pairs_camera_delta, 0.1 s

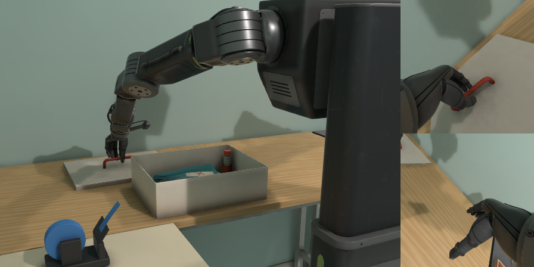R 353 -119 1471, -1 97 25, -54 -21 81, 81, tips 12 -11 103, 17 85 105, 3 89 105, -11 91 102, -23 88 86. L -272 85 1466, 0 97 25, 43 23 -87, 18, tips 13 -24 104, 18 -53 105, 3 -57 105, -10 -53 102, -23 -55 92. Base. Camera 492, 0 -97 -25

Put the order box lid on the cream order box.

R: thumb thumb_x=+1 thumb_y=+0 thumb_z=+0 index index_x=+0 index_y=+4 index_z=-2 middle middle_x=+0 middle_y=+0 middle_z=+0 ring ring_x=+0 ring_y=+0 ring_z=+0 little little_x=+0 little_y=+0 little_z=+0 | L: position x=+0 y=+0 z=+0 grip=-7 thumb thumb_x=+0 thumb_y=-4 thumb_z=+0 index index_x=+0 index_y=+5 index_z=+0 middle middle_x=+0 middle_y=+4 middle_z=+0 ring ring_x=+0 ring_y=+5 ring_z=+0 little little_x=+0 little_y=+5 little_z=+0 | base forward=+0 left=+0 turn_left=+0.0
